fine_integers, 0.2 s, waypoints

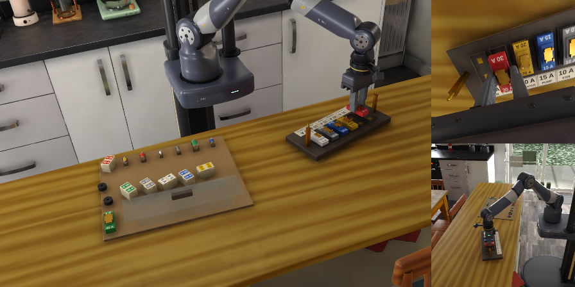R 511 372 78, 0 -1 -100, 27 -96 1, 25. Base. Camera 1523 -341 823, -79 20 -58, 30 95 -9
51106,37185,7754,31049,4196,30,2485,0,0,0

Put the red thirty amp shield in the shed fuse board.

51159,37373,7155,31055,4201,82,10,0,-2,3
